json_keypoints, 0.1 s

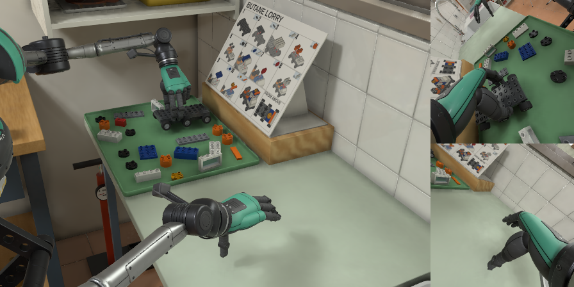R 567 -95 64, 26 29 -92, 77 52 38, 96, tips 15 -12 123, 21 106 124, 4 106 125, -13 107 122, -28 104 102. L 468 482 57, 0 0 -100, -28 96 0, 57, tips 15 -10 124, 24 -82 125, 7 -82 125, -10 -41 57, -22 -41 51. Base. Camera 391 -802 674, 14 86 -49, 99 -16 1
{"right": {"points": [535.7, -128.7, 175.1, 522.6, -124.5, 42.5, 611.7, -64.6, 86.4], "thumb": [15.0, -12.0, 123.1], "index": [21.1, 105.7, 124.2], "middle": [4.0, 106.4, 125.3], "ring": [-12.5, 106.7, 121.6], "little": [-28.1, 104.4, 102.2]}, "left": {"points": [468.0, 482.1, 177.1, 457.3, 519.5, 57.2, 479.1, 445.3, 57.0], "thumb": [15.2, -9.6, 124.4], "index": [23.7, -81.8, 125.3], "middle": [6.8, -82.2, 125.1], "ring": [-9.7, -41.4, 56.8], "little": [-21.8, -41.3, 51.4]}, "base": [0.0, 0.0, 0.000]}

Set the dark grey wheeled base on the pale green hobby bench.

{"right": {"points": [535.2, -129.3, 175.4, 522.1, -125.0, 42.8, 611.2, -65.1, 86.7], "ring": [-12.6, 106.7, 121.6]}, "left": {"points": [474.6, 445.8, 194.7, 462.6, 474.9, 74.8, 486.9, 417.4, 74.6], "thumb": [17.8, -45.2, 116.5], "index": [22.7, -63.1, 122.3], "middle": [6.1, -63.4, 120.2], "ring": [-10.7, -42.4, 55.8], "little": [-21.2, -40.7, 52.0]}}
